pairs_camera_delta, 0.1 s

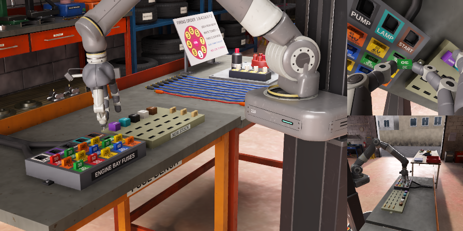R -215 3 1646, 8 95 31, 3 -32 95, 25, tips 0 -26 175, 30 95 176, 0 22 177, -30 94 176. Base. Camera 563, -2 -96 -29

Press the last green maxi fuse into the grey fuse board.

position x=+4 y=+9 z=-6 rotation rx=+0.5 ry=+7.8 rz=+1.8 grip=-15 thumb thumb_x=+0 thumb_y=+8 thumb_z=-2 index index_x=+0 index_y=+0 index_z=+0 middle middle_x=+0 middle_y=-12 middle_z=-4 ring ring_x=+0 ring_y=+0 ring_z=+0 | base forward=+0 left=+0 turn_left=+0.0
